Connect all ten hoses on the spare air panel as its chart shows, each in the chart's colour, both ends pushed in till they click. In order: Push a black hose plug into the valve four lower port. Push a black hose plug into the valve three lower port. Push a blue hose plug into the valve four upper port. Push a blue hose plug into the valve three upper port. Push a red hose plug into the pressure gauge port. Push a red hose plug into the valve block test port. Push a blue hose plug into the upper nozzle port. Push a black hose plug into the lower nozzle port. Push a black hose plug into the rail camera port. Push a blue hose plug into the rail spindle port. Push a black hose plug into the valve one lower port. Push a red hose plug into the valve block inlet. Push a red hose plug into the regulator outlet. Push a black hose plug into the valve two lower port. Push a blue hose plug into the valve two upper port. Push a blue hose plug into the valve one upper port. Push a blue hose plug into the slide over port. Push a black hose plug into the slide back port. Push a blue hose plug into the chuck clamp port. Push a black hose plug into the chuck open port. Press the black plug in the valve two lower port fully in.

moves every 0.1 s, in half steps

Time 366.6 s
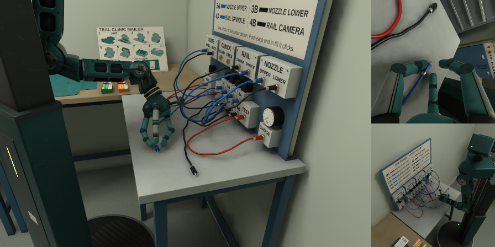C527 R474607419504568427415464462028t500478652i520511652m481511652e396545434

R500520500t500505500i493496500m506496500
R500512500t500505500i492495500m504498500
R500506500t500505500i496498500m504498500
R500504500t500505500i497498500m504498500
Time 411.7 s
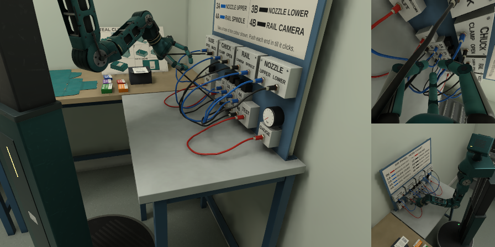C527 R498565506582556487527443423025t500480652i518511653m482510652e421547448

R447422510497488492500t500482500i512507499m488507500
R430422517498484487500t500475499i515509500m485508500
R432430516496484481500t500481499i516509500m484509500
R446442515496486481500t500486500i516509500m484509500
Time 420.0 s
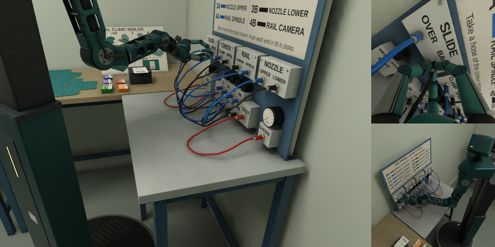C527 R521559528596514526529443423006t500489651i510506651m491505651e426546452

R496500498t500529481i466480470m533481470
Rt500528481i466481471m532481471
R496500498i466480470m533481470
Rt500531477i463479464m536479465
hold
Rt500525484i470483476m529483476
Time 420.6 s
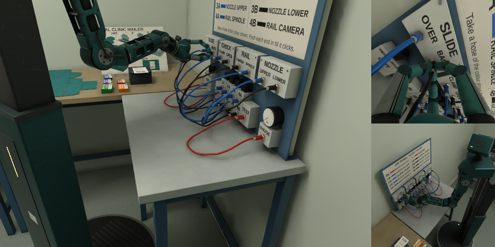C527 R521559528596514526529443423006t500489651i510506651m491505651e426546451

R497500500t500509496i489493494m511494494
R500500500t500499500i500500501m499500500
Rt500499500i501500500
Rt500499499i501501499m499501499
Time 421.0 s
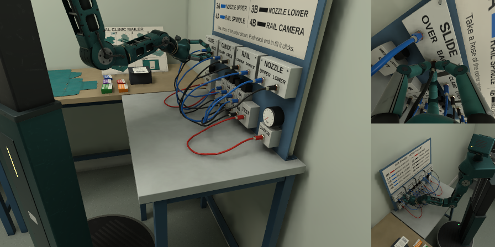C527 R521559528596514526529443423011t500486652i512507652m489506652e426546452

R503500500t500499499i501501499m499501499
R500498500t500495500i504503500m495503500
R486496495t500491500i508504500m492504500
R471494492t500493501m493504501
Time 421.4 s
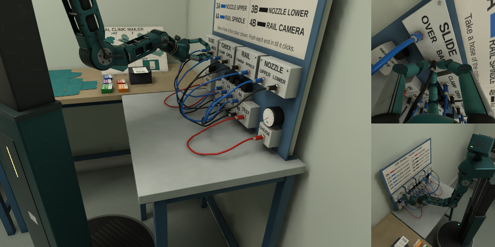C527 R519558528596514526529443423024t500479652i518510652m483510651e425546451

R459488488500500503500i503502501
R452480486499500506500
R447466482500500510500
R445454476505502516500
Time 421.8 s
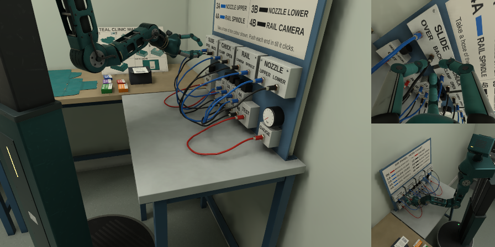C527 R509553525595519526532445423029t500477653i520511653m481511652e420547446

R455452466511506524500
R469460458516508531500t500503500i497498500m502499501
R486472451518510531500t500506500i495497500m504498501
R499486446518510531500i495497500m504497500
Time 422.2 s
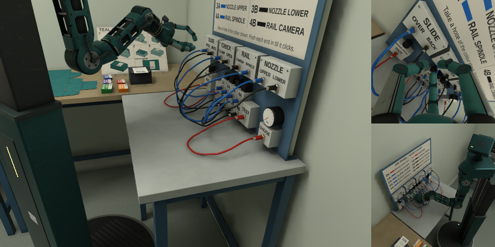C527 R503546516590536524538461416022t500481653i516509653m483510653e418547443

R509494446520512530500t500505500i496497500m505497500
R512496446521512532500t500507497i491495495m510494495
R510498447520514530500t500502500i498499500m502499500
R510496447520514530500
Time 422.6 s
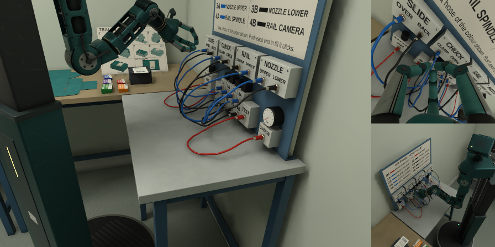C527 R505546504582552523536483408009t500486652i511506651m489506651e417547442

R512496449520516530500
R513494448519516528500i501501500
R512498449518518527500
R512500449519518528500
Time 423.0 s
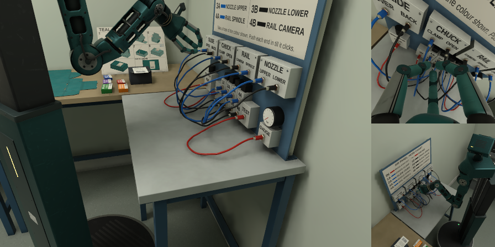C527 R507546493573565522527503404013t500485653i513507652m487508653e419547442

R511504452519520528500
R513508450516520528500
R513516450515522526500
R513524450516524525500
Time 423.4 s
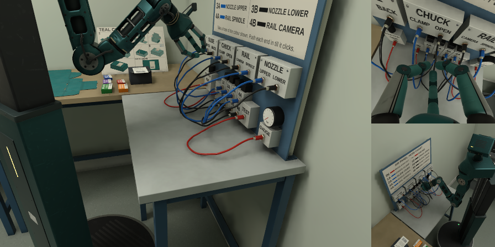C527 R509549483562576521510519402013t500485653i513507652m487508653e422547442

R514536452515524524500
R515546454512522523500
R514554465509518518500
R513560478506512511500
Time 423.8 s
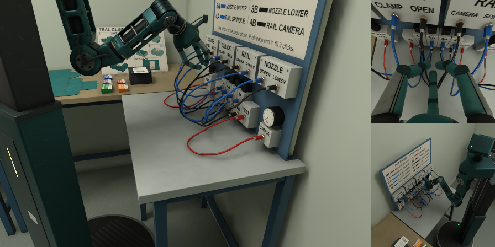C527 R512559474553583520493528404013t500485653i513507652m487508653e422547441

R510562490
R509560496500502500500
R511554502
R512550503500498497500
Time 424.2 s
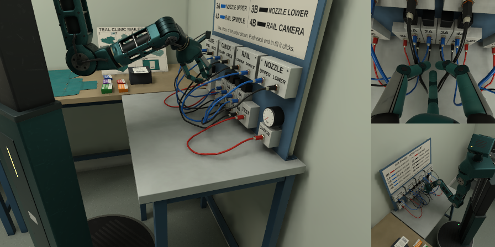C527 R514571474553583520491528405013t500485653i513507652m487508653e419547441

R512546506502496496500
R514544505504496495500
R514540505505496494500
R512536503504494492500
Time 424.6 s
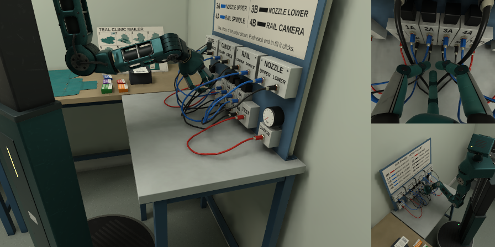C527 R517580475555580524495531405013t500485653i513507652m487508653e419547440

R512534503504492492500
R511532502506492491500
R513530500506492488500
R511528502506492488500
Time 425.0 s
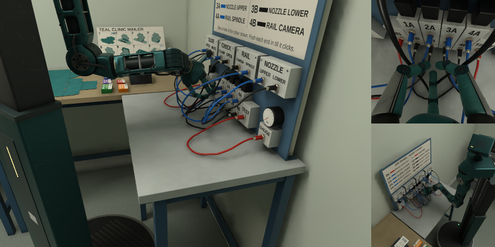C527 R519586475560575530504535406013t500485653i513507652m487508653e419547440

R510526503506492488500
R510524503504494489500
R507514502502496493500
Ri500500501
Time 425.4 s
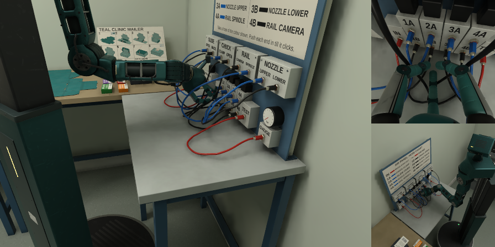C527 R521590476563570534509537408013t500485653i513508652m487508653e421547440

R500500500
hold
R500502500502500499500
R502512503504496495500
R505520504503494490500i499500499
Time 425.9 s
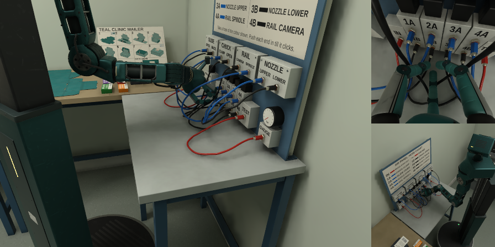C527 R521591476564568536512538408014t500485653i513508653m487508653e421547440

R508524507505494486500
R510524510506494485500t500498500i501501499m498501500
R511524512507494482500t500494500i505503500m496502500
R513522510506494481500t500494500i506503500
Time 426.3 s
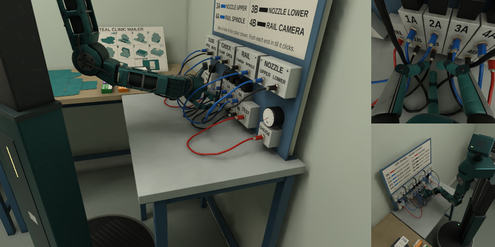C527 R524596478570558542520540410019t500481653i515509652m485509653e424547440

R512522513507496482500t500495500i505503500
R515520514505496484500i504502500
R515518514504496485500
R515516514504496485500
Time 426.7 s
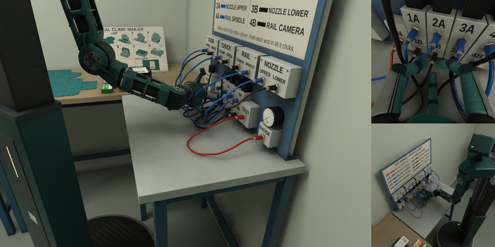C527 R526599481575548545527540413025t500478653i519511652m483510653e429546440

R515516514504498485500i501501501
R515514514503498488500t500500499
R515514514502498489500t500501500
R514512512502500489500t500501500i500500501
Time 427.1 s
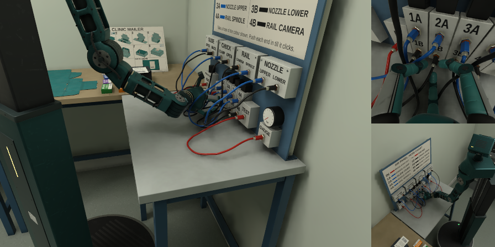C527 R528601483580539547532539414025t500479652i519511653m483510653e436545440

R510508507
Rt500501500i499499500
Ri498499500
Rt500502501i496498500m503498500
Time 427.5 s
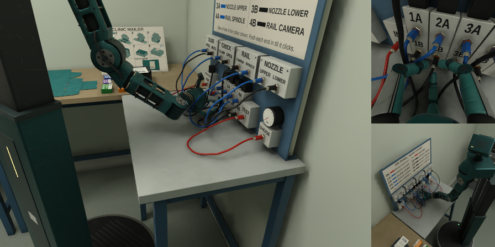C527 R529601483581537546532539414023t500480652i518510653m483510653e438544441

Rt500504501i495497500m505497500
Rt500505500i494497499
Rt500506499i494497499m505497499
Rt500506500i495497500m505497500
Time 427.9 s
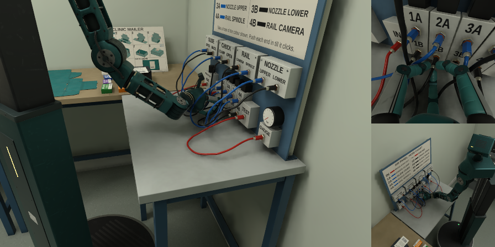C527 R529602483580537546532539414011t500486652i513507653m489506653e438544441

Rt500505500i495497500m505497500
Rt500505500i500500499m505497499
Rt500507497i490494495m510495495
hold
R504502502
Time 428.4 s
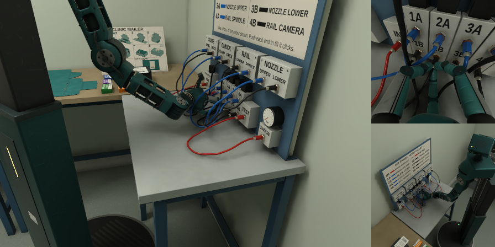C527 R529602483580537547532539414006t500489653i510506653m490506653e438544441

hold
hold
R508500504
R512500506
R516500508
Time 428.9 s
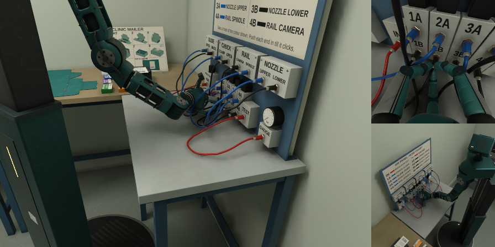C527 R529602483580537546532539414006t500489653i510506653m490506653e439544441

R522500509
R526500511
R527498510
hold
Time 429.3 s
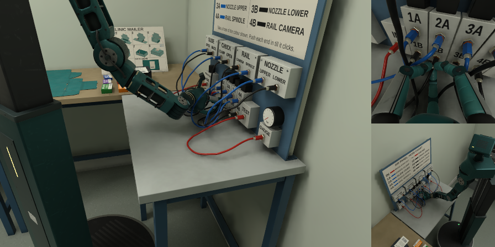C527 R530602484580537547532539414006t500489653i510506652m490506653e441543441

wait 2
R522500509
R522498509
hold
R522496509
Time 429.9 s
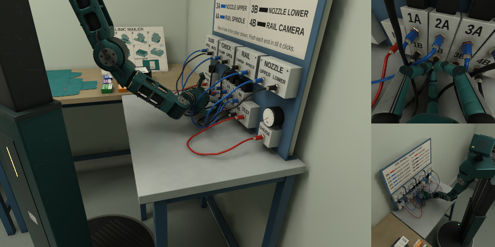C527 R530601484580537546532539414006t500489653i510506652m490506653e441543441

hold
R518498507
R511498504
R505500504
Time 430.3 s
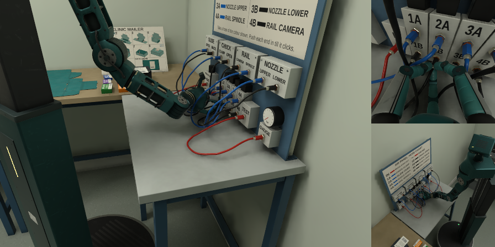C527 R530601484580537546532539414006t500489653i510506652m490506653e440544441

R501502502
R497502500
R493502498
R492502499
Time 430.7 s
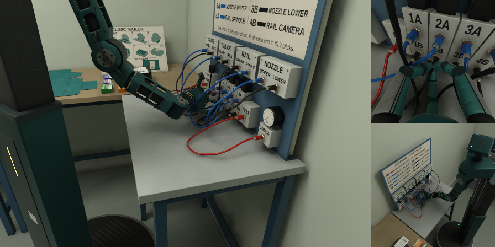C527 R530601483581537546532539414005t500489653i509505652m491505653e438544441

hold
hold
Rm509495495
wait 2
R496502501t500505497i494496496m507496495
R498504501t500500498i499500498m501499497
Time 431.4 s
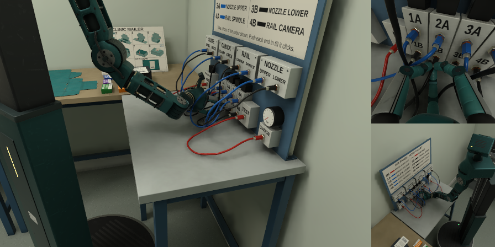C527 R530601483581537546532539414005t500489653i509505652m490506653e438544441

Rt500493500i506503500m495503499
Rt500492500i508504500m493504499
Rt500492501i508505501m492504500
Rt500494501i506504501m493504501
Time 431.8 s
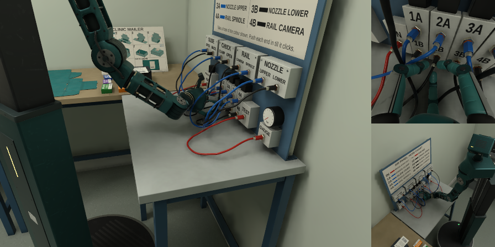C527 R529602483580537547532539414021t500481653i516509652m484509652e438544441

R494492495497498510500t500496500i505503501
R485484486496498521500
R482480483495502524500
R484480485494504519500m501500500
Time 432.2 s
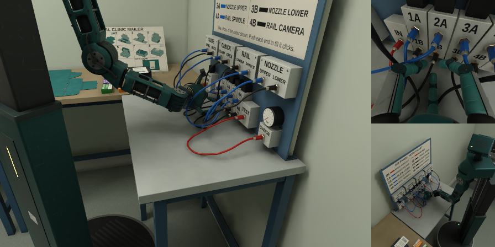C527 R526599481575549545527540412028t500478652i519511653m481511653e431546440

R488482487495504516500t500501500i501500500m502499500
R488482487496502518500i499500500
R490480487496504518500t500501500
R490480490495506516500t500502500i498499500m503498500
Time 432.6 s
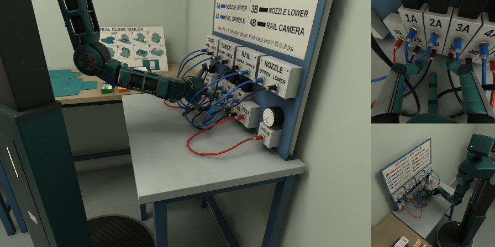C527 R524595478569559541519540410025t500479652i518510653m483510653e425547440

R491480492494506515500t500505500i496498500m504497500
R488478491494506515500i496497500
R490476493495506514500t500502499i496498498m504498498
R491478494495506514500t500510496i487492493m514492493
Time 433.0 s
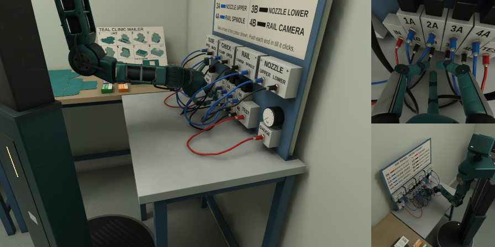C527 R521591476564568536511538408014t500484652i513508651m488507652e422547440

R495488496t500502500i497498499m503498499
Rt500506498i492495497m508495496
Rt500496502i505503503m494504503
Ri505503503
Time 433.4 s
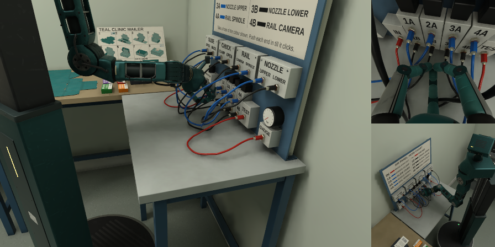C527 R521590476563570535510537408006t500487651i509505650m491505650e421547440

hold
hold
hold
hold
R496490498496504505500
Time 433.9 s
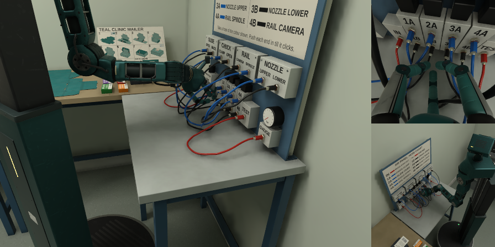C527 R521590476563570534509537408013t500485652i513507652m487507652e421547440

R490478497496506511500
R489472498494508512500
R489472498494508512500
R489472498496508511500
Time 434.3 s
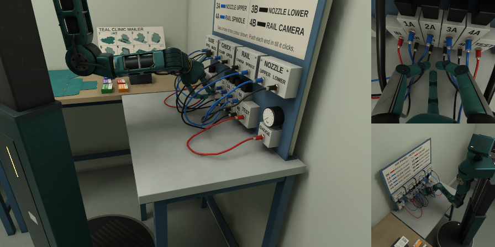C527 R518584475558576528501534406013t500485652i513507652m487507652e419547440

R489472498496508511500
R490474500496506508500
R489474498496506505500
R490474497496506505500
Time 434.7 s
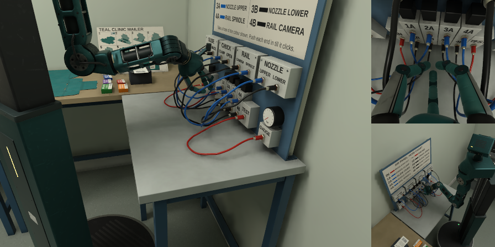C527 R516579475555580523495531405013t500485652i513507652m487507652e418547440

R490472497496504505500
R493470498498502504500
R492474496500502503500
R496484498498502501500
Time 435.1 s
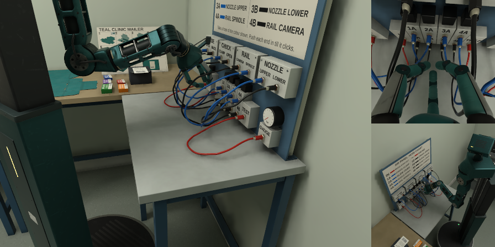C527 R514574474553582521492529405013t500485652i513507652m487507652e418547440

hold
hold
R500500500
hold
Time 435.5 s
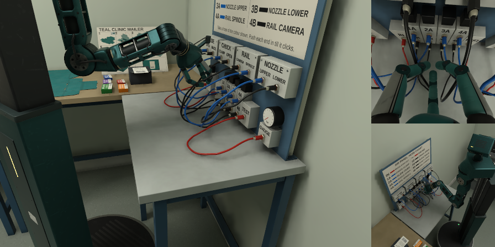C527 R514573474553582520492529405013t500485652i513507652m487507652e418547440

hold
hold
hold
hold
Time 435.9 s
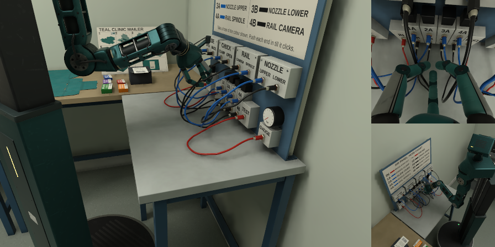C527 R514573474553582520492529405013t500485652i513507652m487507652e418547440

hold
hold
hold
R496486501
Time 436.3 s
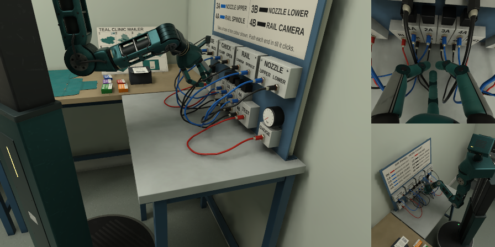C527 R514573474553582520492529405013t500485652i513507652m487507652e418547440

R493472500
R491464502
R493462500
R492458499499498498500
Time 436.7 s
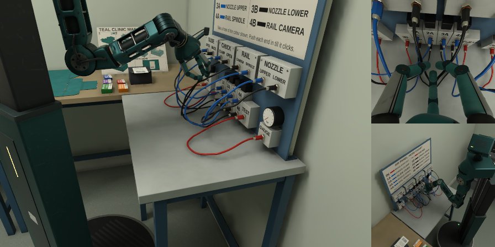C527 R512566474554582520492529405013t500485652i513507652m487507652e418547441

R492454496
R491450492
R493446488
R494440482
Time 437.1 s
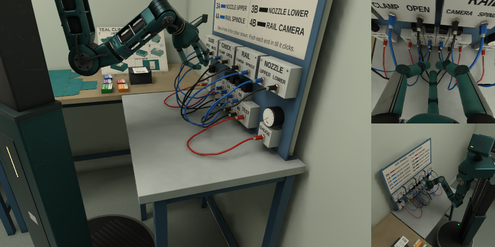C527 R511555472554582520493528404013t500485652i513507652m487507652e421547441

R496438475499500498500t500497500i503502500m497502500
R498442467497498500500t500491500i508504500m492505500
R500446460t500486500i512507500m488507500
R503452450t500484500i515508500m485508500
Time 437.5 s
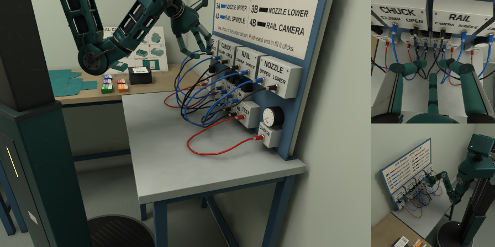C527 R510543465554582520494527404035t500473652i522513652m478513652e429546440

R502460443t500483500i516509500m484509500
R503470438500498500500t500483500i516509500m484509500
R504480435t500483500i516509500m484509500
R504488435497498500500t500483500i516509500m484509500
